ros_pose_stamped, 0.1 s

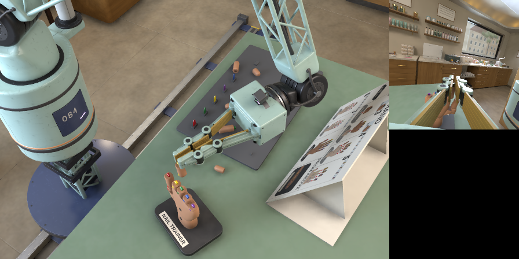R 633 -69 214, -43 -90 -11, -90 43 3, 7. Base. Camera 972 -484 968, -37 51 -78, 84 55 -5
pose: {position: {x: 0.6330, y: -0.0693, z: 0.2144}, orientation: {x: 0.408, y: -0.623, z: 0.348, w: 0.569}}
gripper: {position: 0.0065}
base: {forward: 0.0000, left: 0.0000, turn_left: 0.000}

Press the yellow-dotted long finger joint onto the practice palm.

pose: {position: {x: 0.6333, y: -0.0827, z: 0.2125}, orientation: {x: 0.389, y: -0.590, z: 0.377, w: 0.598}}
gripper: {position: 0.0001}
